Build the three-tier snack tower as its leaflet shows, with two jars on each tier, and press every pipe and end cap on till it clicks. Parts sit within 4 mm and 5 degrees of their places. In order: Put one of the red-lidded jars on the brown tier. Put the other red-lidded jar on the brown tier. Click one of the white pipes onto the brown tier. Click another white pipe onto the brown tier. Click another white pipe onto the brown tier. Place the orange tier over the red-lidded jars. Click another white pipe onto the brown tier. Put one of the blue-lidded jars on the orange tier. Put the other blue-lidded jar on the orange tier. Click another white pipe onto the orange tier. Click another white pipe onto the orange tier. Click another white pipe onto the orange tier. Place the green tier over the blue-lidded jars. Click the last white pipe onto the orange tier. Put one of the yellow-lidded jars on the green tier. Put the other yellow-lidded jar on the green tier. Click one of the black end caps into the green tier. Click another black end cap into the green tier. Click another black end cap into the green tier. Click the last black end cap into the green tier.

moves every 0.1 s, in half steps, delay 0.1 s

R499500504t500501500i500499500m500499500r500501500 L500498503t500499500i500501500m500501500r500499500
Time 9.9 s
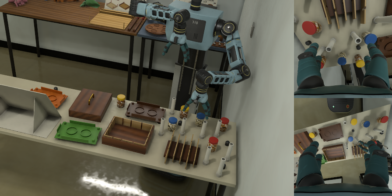C534 R562706659500600500590500457112t519434631i519566631m481566631r481434631e504663709 L596768616500600500410500543112t519566631i519434631m481434631r481566631e656727661

R490504503500504500500t500512500i500488500m500488500r500512500 L494496508500504500500t500488500i500512500m500512500r500488500
R478512504500508500500 L487492515500508500500t500488500i500512500m500512500r500488500
R456528503500516500500t500511499i500489499m500489499r500511499 L472490529500514500500t500489500i500511500m500511500r500489500e494488491
R434548503500522500500t500511499i500490499m500490499r500510499 L457492543500520500500t500489500i500511500m500511500r500489500e492486487
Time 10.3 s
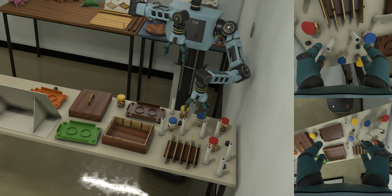C534 R559708659500600500589500454092t519446631i519554631m481554631r481446631e502664709 L595767618500600500411500546092t519554631i519445631m481445631r481555631e656727661

R416568502500526500500t500512500i500489500m500489500r500511500 L443494558500524500500t500489500i500511500m500511500r500489500e487482484
R404582501500528500500t500513500i500488500m500488500r500512500 L433500568500526500500t500489500i500511500m500511500r500489500e475492487
R398590502500528500500t500511500i500488500m500488500r500512500 L428502572500526500500t500489500i500511500m500511500r500489500e463502494
R396594503500528500500t500505500i500490500m500490500r500510500 L426504575500526500500t500496500i500510500m500510500r500490500e456504496
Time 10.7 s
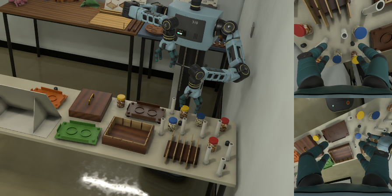C534 R544721658500600500581500441064t519461631i519542631m481542631r481459631e492670715 L584767628500600500419500558067t519540631i519457631m481457631r481542631e653725659

R396596503500528500500t500504500i500495500m500495500r500505500 L426506578502526501500t500496500i500504500m500504500r500496500e456498493
R397596504499530502500i500497500m500497500r500503500 L426506578502526501500t500497500i500504500m500504500r500496500
R398596502499530502500t500508499i500491499m500491499r500509499 L427508576502526501500t500496499i500504499m500504499r500496499
R398596502499530502500t500503500i500495500m500495500r500505500 L427508573500526500500t500491499i500514498m500514498r500486498
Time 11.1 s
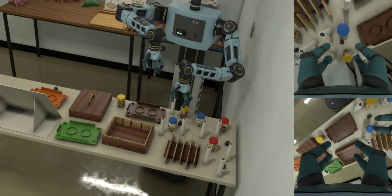C534 R529735658501600500571500430055t519465631i519536631m481536631r481464631e485675720 L573768638500600500427500568057t519536631i519463631m481463631r481537631e647725658

R398598502499528502500t500499500i500501500m500501500r500499500 L427510573499526502500t500497499i500505499m500505499r500495499
R398598502499528502500i500503500m500503500r500497500e476540527 L427510573499526502500t500502500i500498500m500498500r500502500
R398598502499528502500i500503500m500503500r500497500e481538523 L431512571500526503500
R401598502499528502500e487536518 L436514567502526501500
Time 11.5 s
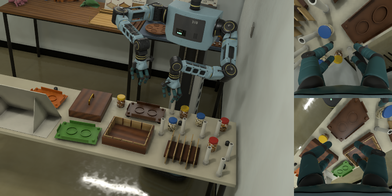C534 R510753658500600500557500418052t519466631i519534631m481534631r481466631e479684727 L559770652500600499439501580051t519534631i519467631m481467631r481533631e635726660

R407596501499528502500 L448516557502524501500
R414590501499528502500 L460514543500522500500
R428576501499526502500 L477512526
R448560500499524502500 L490506515499508502500
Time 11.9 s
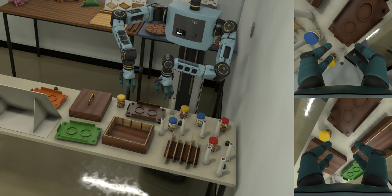C534 R497767658500600501545500411053t519465631i519535631m481535631r481465631e477689729 L552772659501600500449500586054t519535631i519465631m481465631r481535631e629727661

R470538501499518502500
R487520501
hold
hold
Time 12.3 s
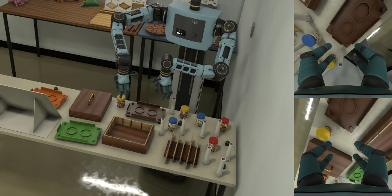C534 R491774658500600501536500407053t519465631i519535631m481535631r481465631e478693729 L551773660500600499451501587054t519535631i519465631m481465631r481535631e627728662

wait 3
R504496501
L504500501
hold
hold
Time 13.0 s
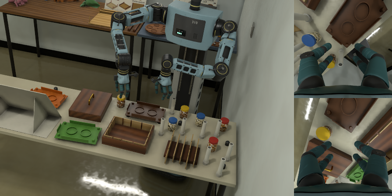C534 R491774658500600500536500407053t519465631i519535631m481535631r481465631e478693729 L551773660500600499451500587054t519535631i519465631m481465631r481535631e627728662

L503498502
R503498502
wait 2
B501499505
B502497512
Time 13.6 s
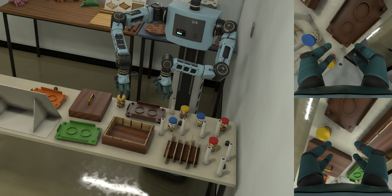C534 R491774658500600500536500407053t519465631i519535631m481535631r481465631e477693729 L551773660500600499451500587054t519535631i519465631m481465631r481535631e628728662

B503494520
B504492528
B506491537
B508489544
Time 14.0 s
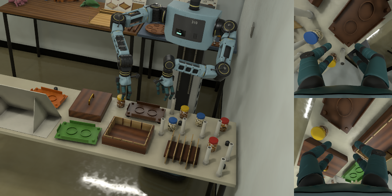C534 R494774652500600500541500409053t519465631i519535631m481535631r481465631e477693723 L554773658500600499446500584054t519535631i519465631m481465631r481535631e630728663

B509487551
B510485558
B511484564
B512483569
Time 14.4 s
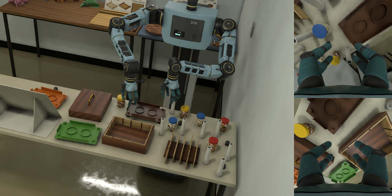C534 R506774635500600500556500417053t519465631i519535631m481535631r481465631e477693698 L564773650500600499433500574054t519535631i519465631m481465631r481535631e639728670

B513482573
B513480577
R502498501 B514479581
B515479584
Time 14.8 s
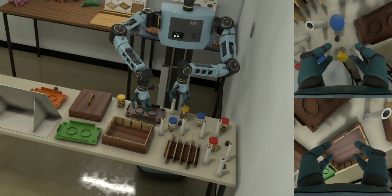C534 R522774619500600500570500429053t519465631i519535631m481535631r481465631e481693678 L576773645500600499420500560054t519535631i519465631m481465631r481535631e645728677

B515479585
B515479586
B515479586
B516479586
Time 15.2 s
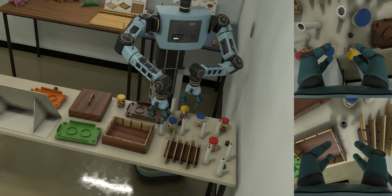C534 R551774601500600500587500451053t519465631i519535631m481535631r481465631e497693643 L596773640500600499407500536054t519535631i519465631m481465631r481535631e654728692

B515479584
B514479581
B513480578
B513481574
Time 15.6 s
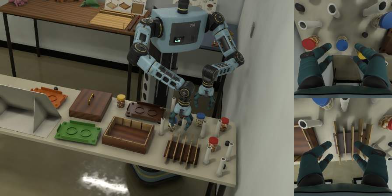C534 R579774592500600500596500474053t519465631i519535631m481535631r481465631e516693621 L613773641500600500401500512054t519535631i519465631m481465631r481535631e657728705

B512483569
B511484564
B510485559
B509486552
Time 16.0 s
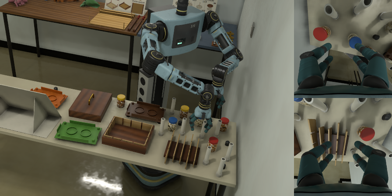C534 R603774590500600500600500493053t519465631i519535631m481535631r481465631e535693606 L627773645500600500400500493054t519535631i519465631m481465631r481535631e658728716

B508489545
B506491537
B505492529
B503494521
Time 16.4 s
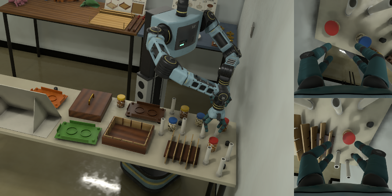C534 R617774591500600500600500505053t519465631i519535631m481535631r481465631e546693600 L634773649500600500402500481054t519535631i519465631m481465631r481535631e657728722

B502497513
hold
hold
hold
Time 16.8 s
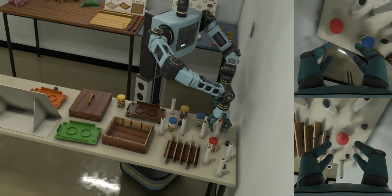C534 R623774592500600500600500509053t519465631i519535631m481535631r481465631e550693598 L637773650501600500403500477054t519535631i519465631m481465631r481535631e657728724

R499500502500508500500
R499504502500518500500
R499510502500530500500
R499514502500538500500 L499498502500502500500
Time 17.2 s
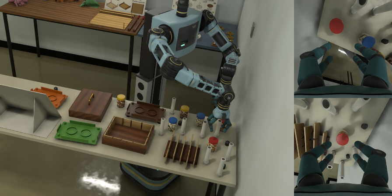C534 R622774592500600500600500503053t519465631i519535631m481535631r481465631e550694598 L637773650501600500403500477054t519535631i519465631m481465631r481535631e657728724

R499518502500542500500 L503496500500508500500
R499518502498544499500 L505494496500518500500
R499520502498544499500 L512500486500528500500
R498520503498544499500 L518510478500538500500
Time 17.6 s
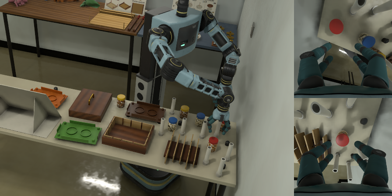C534 R622777592500600500598500483053t519465631i519535631m481535631r481465631e551695599 L637773650500600500402500481054t519535631i519465631m481465631r481535631e657727723

R498522503500544500500 L522518472500542500500
R499520502500544500500 L525526468500544500500
R499520502500544500500e507506505 L525528468498544499500
R499518502500544500500e509504504 L523532470498546499500
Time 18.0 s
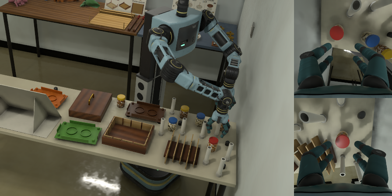C534 R622781591500600500591500458053t519465631i519535631m481535631r481465631e551697599 L641775645500600500400500503054t519535631i519465631m481465631r481535631e657724720

R497514500498538499500 L521532473497546500500
R499508502498532499500 L519532477499544502500
R498504503 L513528485499538502500
R498502503500510500500 L509522491498532499500
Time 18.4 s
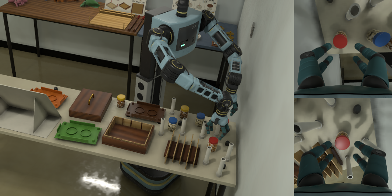C534 R622783591500600500579500439053t519465631i519535631m481535631r481465631e552698599 L644781640500600500404500529054t519535631i519465631m481465631r481535631e655723716

R499500502 L504512498498520499500
hold
hold
hold
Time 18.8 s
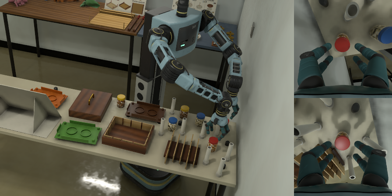C534 R622784591500600500576500435053t519465631i519535631m481535631r481465631e552698599 L646784639500600500409500542054t519535631i519465631m481465631r481535631e655722715

hold
R497506505 L500506500
R495516507501500498500 L501516498
R495532507 L501532498
R498544503 L500546500
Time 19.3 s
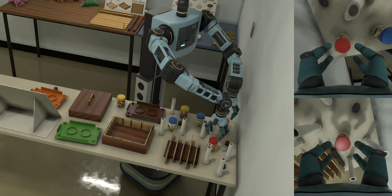C534 R622786592500600500576500435053t519465631i519535631m481535631r481465631e552699600 L646786638500600500409500542054t519535631i519465631m481465631r481535631e654722714

R498552503 L499554502
R500554503 L500556503
R498546503 L500546503
R499534504t500505500i500495500m500495500r500505500 L500536503t500495500i500505500m500505500r500495500
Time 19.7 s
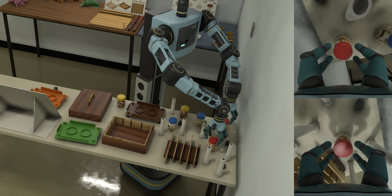C534 R622794592500600501576500435053t519465631i519535631m481535631r481465631e554703601 L646794638500600500409500542054t519535631i519465631m481465631r481535631e652724713

R498522503 L498524503
R499514502t500505500i500495500m500495500r500505500 L499516504t500495500i500505500m500505500r500495500
Rt500505500i500495500m500495500r500505500 Lt500495500i500505500m500505500r500495500
Rt500505500i500495500m500495500r500505500 Lt500495500i500505500m500505500r500495500
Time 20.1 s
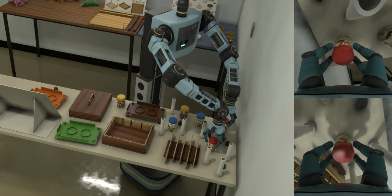C534 R622798592500600501576500435042t519471631i519530631m481530631r481470631e555706602 L646799638500600500409500542043t519529631i519470631m481470631r481530631e650726713

R500500503t500505500i500495500m500495500r500505500 Lt500495500i500505500m500505500r500495500
Rt500499500i500499500m500495500r500505500 Lt500495500i500505500m500505500r500495500
Rt500501500i500499500m500499500r500501500 Lt500497499i500506499m500506499r500494499
Rt500510497i500485496m500485496r500514496 Lt500487496i500520494m500520494r500480494
Rt500518494i500474491m500475491r500525491 Lt500479492i500533486m500533486r500468486
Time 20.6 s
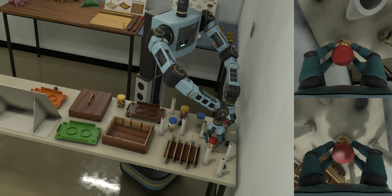C534 R622799592500600501576500435037t519474631i519527631m481526631r481474631e555706602 L646799638500600500409500542035t519525631i519474631m481474631r481525631e650726713

Rt500518494i500473490m500473490r500526490 Lt500476491i500536483m500536483r500465483
R498490503 L498492503
R498476503r500524491 L498478503t499478492r500466484
R499452502 L492458504e508496506
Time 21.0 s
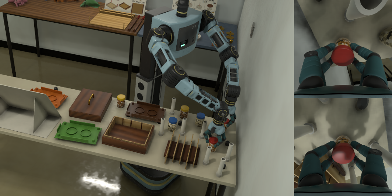C534 R622798592500600500576500435034t519475630i519526631m481525631r481476630e555705602 L646798638500600500409500542032t519524630i519475631m481475631r481524630e650725713

R499428502e486460485 L483436510t499484495i500528489m500527489r500474490
R499404502t499517495i500472490m500473490r500526490e483450483 L467418516t499486496i500525491m500525491r500476491
R499386504500504500500t499520493i500469487m500470487r500529487e478444482 L453408521500496500500t499483494i500529488m500528488r500473489
R499380504500506500500t499522492i500466485m500467485r500532485e479446485 L441402525500490500500t499481493i500532486m500531486r500469487
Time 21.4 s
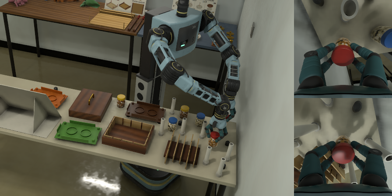C534 R622787592501600500576500435034t519475630i519526631m481525631r481476630e552700600 L643788639500600499409500542033t519524630i519475631m481475631r481524630e653725715

R498384503499510502500t500523491i500464483m500465483r500534484e484450489 L434402527502484501500t499478492i500535483m500535484r500466484
R499400502500510503500 L432406528502482501500
R500420503502510501500 L434414527502482501500
R500446503502508501500 L443430526502482501500
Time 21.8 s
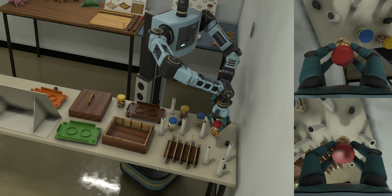C534 R622767592501600500572499431033t520476630i519525631m481524631r481477630e548690597 L631771644500600499406500534032t519524630i519475631m481476631r481524630e655723717

L453450521502484501500
L467470516502488501500e499492492
Le500492493
hold
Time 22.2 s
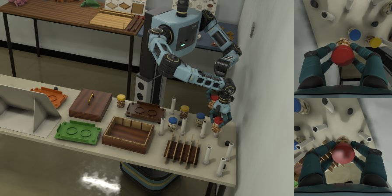C534 R622764592500600500571500429033t520476630i519525631m481524631r481477630e547689597 L625765646500600499404500527032t519524630i519475631m481476631r481524630e655722716

hold
L498498503
hold
R498496503
B498500494
B494500483
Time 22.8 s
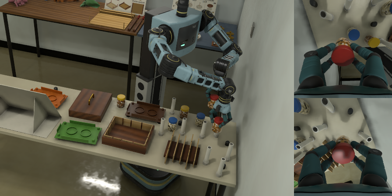C534 R622764592500600500571500430033t520476630i519525631m481524631r481477630e547689597 L624764646500600500403500526032t519524630i519475631m481476631r481524630e655722715

B489500470
B484500458
B480500448
B477500438
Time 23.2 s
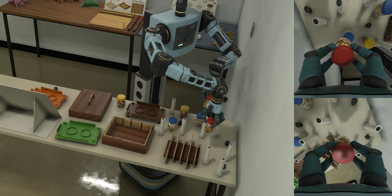C534 R609764590500600500565500424033t520476630i519525631m481524631r481477630e534689601 L616764644499600500406499534032t519524630i519475631m481476631r481524630e652722711

B474501431
B472501425
B471501421
Rt498522492i501464483m501465483r501533484 B470501420
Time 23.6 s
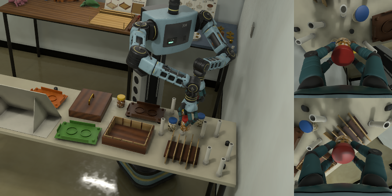C534 R569764590500600500547500412033t520476630i519525631m481524631r481477630e496689621 L588764642500600500416500554032t519524630i519475631m481476631r481524630e637722697

B470501421
R502498504i501464483m501465483r501533484 B471501424
Ri501464483m501465483r501533484 B474501428
Ri501464483m501465483r501533484 B476501435
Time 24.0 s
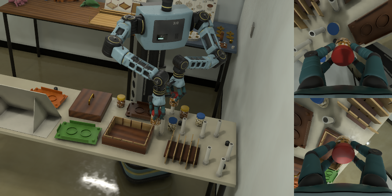C534 R531764600501600500525500403033t519476630i519525631m481524631r481477630e467689645 L561764646500600500430500572032t519524630i519475631m481476631r481524630e621722689

Ri501464483m501465483r501533484 B479501444
Ri501464483m501465483r501533484 B483500455
Ri501464483m501465483r501533484 B488500466
Ri501464483m501465483r501533484 B492500478
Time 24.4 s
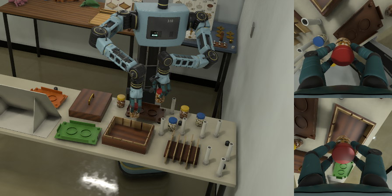C534 R507764611501600500510500401033t519476630i519525631m481524631r481477630e452689664 L544764652500600500442500581032t519524630i519475631m481476631r481524630e611722685

Ri501464483m501465483r501533484
Ri501464483m501465483r501533484
Ri501464483m501465483r501533484
Ri501464483m501465483r501533484
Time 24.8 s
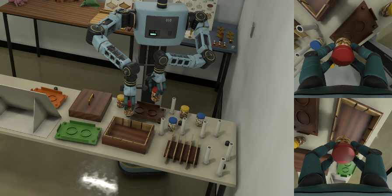C534 R503764613501600500508500400033t519476630i519525631m481524631r481477630e451689666 L541764653500600500444500583032t519524630i519475631m481476631r481524630e610722685

Ri501464483m501465483r501533484
Ri501464483m501465483r501533485
Ri501464483m501465483r501533485
Ri501464483m501465483r501533485 Lt499479492i501535483m501534483r501466484
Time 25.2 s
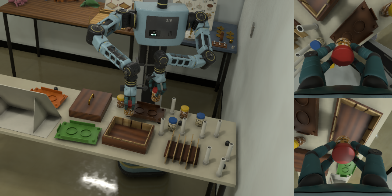C534 R503764613500600500508500400033t519476630i519525631m481524631r481477630e451689666 L541764653500600500444500583032t519524630i519475631m481476631r481524630e610722685

Rt499522493i501464483m501465483r501533485
Ri501464483m501465483r501533485
Ri501464483m501465483r501533484
Rt499522492i501464483m501465483r501533484
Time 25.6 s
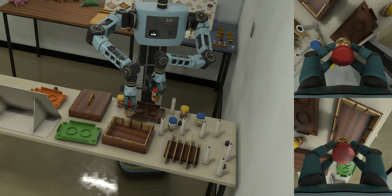C534 R504764613500600500508500400033t519476630i519525631m481524631r481477630e451689666 L541764653500600500444500583032t519524630i519475630m481476630r481524630e610722685

Ri501464483m501465483r501533484
R500498503500502500500i501464483m501465483r501533484 L502500504i501535483m501534483r501466484
R502498504500508500500i501464483m501465483r502533485 L501512506i501535483m501534483r501466484
R502498504500518500500i502464483m502465483r502533485 L499528509i501535483m501534483r501466484
R502498504500528500500i502464483m502465483r502533485 L496554517i501535483m501534483r501466484
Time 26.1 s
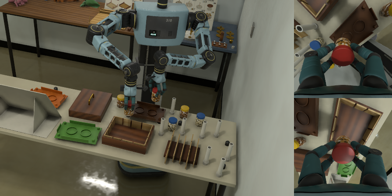C534 R503764613501600500505500400033t519476630i519525631m481524631r481476630e451689666 L541765653500600500444500583032t519524630i519475630m481476630r481524630e610722685

R502498501499536502500i502464483m502465483r502533484 L494574523i501535483m501534483r501466484
R502498501499538502500i502464483m502465483r502533484 L493590527500498500500i501535483m501534483r501466484
R502498501499532502500i502464483m502465483r502533485 L493592527i501535483m501534483r501466484
R502498504500522500500i502464483m502465483r502533485 L494578525i501535483m501534483r501466484
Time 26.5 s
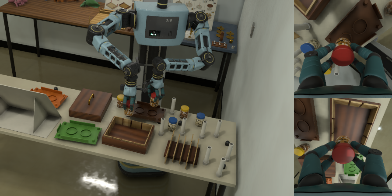C534 R503764613500600500486500401033t519476630i519525631m481524631r481477630e451689666 L540778656500600500444500583032t519524630i519475630m481476630r481524630e610726687

Ri502464483m502465483r502533485 L496558519i501535483m501534483r501466484
Ri502464483m502465483r502533485 L498532513i501535483m501534483r501466484
Ri502464483m502465483r502533485 L500516507i501535483m501534483r501466484
Ri502464483m502465483r502533485 Li501535483m501534483r501466484
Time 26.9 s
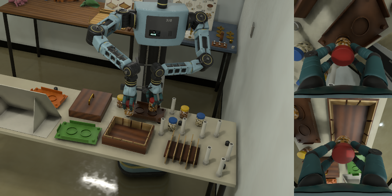C534 R504764613500600500479500402033t519476630i519525631m481524631r481476630e451690666 L539787659500600500443500582032t519524630i519475630m481476630r481524630e609729690

Ri502464483m502465483r502533485 Li501535483m501534483r501466484
Ri502464483m502465483r502533485 Li501535483m501534483r502466484
Ri502464483m502465483r502533485 Li502535483m502534483r502466484
Ri502464483m502465483r502533485 L502502501i502535483m502534483r502466483
Ri502464483m502465483r502533485 L503510502i502535483m502534484r502466484e497508508
Ri502464483m502465483r502533485 L503520502i502535483m502534484r502466484
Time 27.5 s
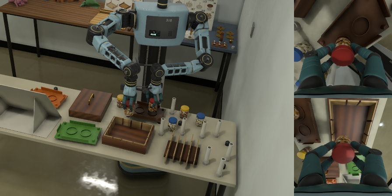C534 R504764613500600500479500402033t519476630i519525631m481524631r481476630e451690666 L539788659500600500443500582032t519524630i519475630m481476630r481524630e609730690

Ri502464483m502465483r502533485 L503526502i502535483m502534483r502466484
Ri502464483m502465483r502533485 L502528504t499479493i502535483m502534483r502466484
Ri502464483m502465483r502533485 L502526504i502535483m502534483r502466484
Ri502464483m502465483r502533485 L502520504t499489497i501519494m501519494r501482494
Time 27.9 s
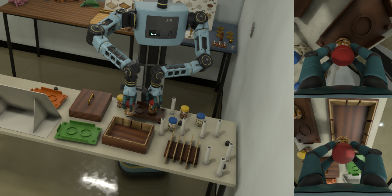C534 R504764613500600500479500402033t519476630i519525631m481524631r481476630e451690666 L539792659500600500443500582032t519524630i519475630m481476630r481524630e608731692

Ri502464483m502465483r502533485 L502510501t500500499i500499500m500499500r500499500
Ri502464483m502465483r502533485 Lt500502500i500498500m500498500r500502500
Ri502464483m502465483r502533485 Lt500503500i500496500m500496500r500504500
Ri502464483m502465483r502533485 Lt500507500i500493500m500493500r500507500
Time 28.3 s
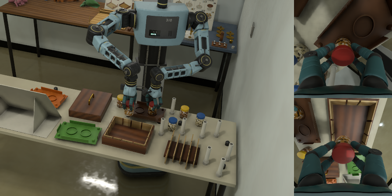C534 R504764613500600500479500402033t519476630i519525631m481524631r481476630e451690666 L539794659500600500443500582036t519526630i519473631m481473631r481526631e608732692

Ri502464483m502465483r502533485 Lt499508501i500492500m500492500r500508500
Ri502464483m502465483r502533485 Li500495500m500494500r500505500
Ri502464483m502465483r502533485 Lm500498500
Ri502464483m502465483r502533485 Lt500501500
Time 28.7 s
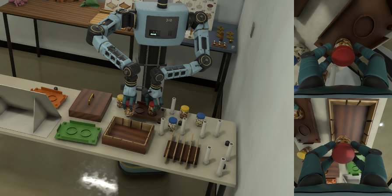C534 R504764613500600500479500402033t519476630i519525631m481524631r481476630e451690666 L539794659500600500443500582051t519534631i519466631m481466631r481533631e608732692

Ri502464483m502465483r502533485 Lt500499500
Ri502464483m502465483r502533485 Lt500499500
Ri502464483m502465483r502533485
Ri502464482m502465482r502533484
Ri502464482m502465482r502533484
Ri502464483m502465483r502533485 L500496503
Ri502464483m502465483r502533485 L500484503
Ri502464483m502465483r502533485 L503466502
